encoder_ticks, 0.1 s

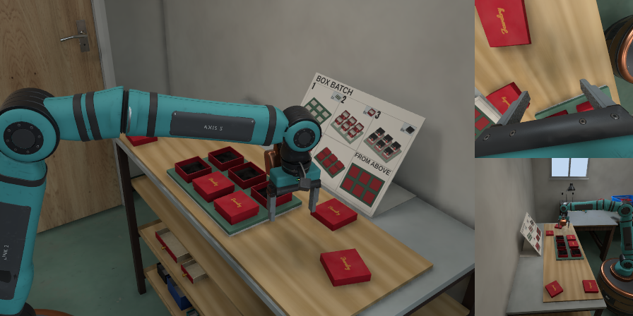R joints 10 14 87 0 79 -100, 785 -125 103, 0 1 -100, -100 0 0, 98. Camera 348 -932 780, 30 81 -50, 94 -34 0
2160,2203,3038,2052,2950,912,98

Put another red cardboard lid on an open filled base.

2209,2256,2968,2046,2966,906,98
